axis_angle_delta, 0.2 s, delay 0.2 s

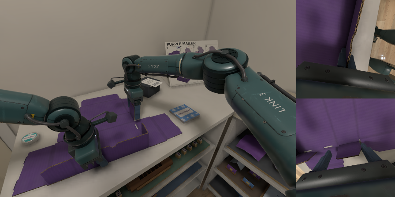R 587 -91 45, -1 4 -100, 99 14 0, 88. L 387 43 17, 4 -22 -97, -99 -13 -1, 3. Base. Camera 113 -25 393, 82 -23 -52, -27 -96 0

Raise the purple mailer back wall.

right position: -2.6 -0.3 1.9; rotation: 0.37 0.77 0.52 0.1
left position: 0.3 0.3 -1.4; rotation: 0.85 0.09 -0.53 0.4; gripper: 0.0
base: 0.0 0.0 0.0
